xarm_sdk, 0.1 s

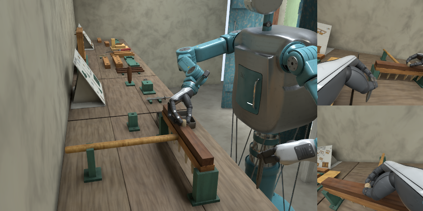R 530 228 177, 1 77 -64, 100 -1 0, 13, tips 15 32 124, 21 59 125, 4 60 125. L 391 509 179, 16 -80 -58, -98 -20 0, 4, tips 16 -34 124, 16 -60 126, 7 -45 63. Base. Camera 844 1089 594, -23 -90 -37, -97 25 0
right.set_servo_cartesian([530.1, 227.6, 177.1, -180.0, -50.0, 89.5])
right.set_gripper_position(113)
right.move_thumb(14.9, 32.1, 123.9)
right.move_index(21.3, 59.3, 125.3)
right.move_middle(3.8, 60.5, 125.1)
left.set_servo_cartesian([390.5, 508.9, 179.0, 180.0, -54.4, -78.3])
left.set_gripper_position(33)
left.move_thumb(15.8, -33.8, 124.3)
left.move_index(16.2, -59.6, 125.8)
left.move_middle(6.6, -45.4, 62.7)
base.move(0.0, 0.0, 0.0)

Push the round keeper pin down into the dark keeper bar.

right.set_servo_cartesian([530.1, 227.6, 176.6, -180.0, -50.1, 89.5])
right.set_gripper_position(0)
right.move_thumb(15.4, 35.6, 123.4)
right.move_index(21.3, 57.3, 124.8)
right.move_middle(3.8, 59.0, 124.6)
left.set_servo_cartesian([392.2, 495.7, 189.9, 179.6, -53.9, -78.7])
left.set_gripper_position(0)
left.move_thumb(17.3, -45.1, 120.7)
left.move_index(17.7, -48.1, 122.3)
left.move_middle(6.6, -45.4, 62.6)
base.move(-0.1, 0.2, 0.0)
